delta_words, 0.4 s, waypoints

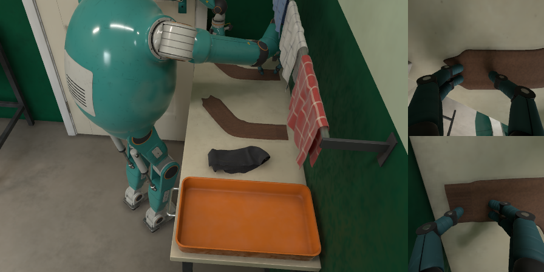R 344 960 1344, 0 100 1, -100 0 1, 45, tips 0 -32 145, 12 30 147, -12 31 147. L 102 958 1477, 1 100 0, 50 -1 -87, 45, tips 0 32 146, 12 -31 147, -12 -31 147. Base. Camera 1760, 3 72 69, 100 -4 0

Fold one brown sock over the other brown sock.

R left 1 down 5 close 2t500502500i500498500m500498500 L down 6 near 1 close 2t500498500i500502500m500502500 B500500500
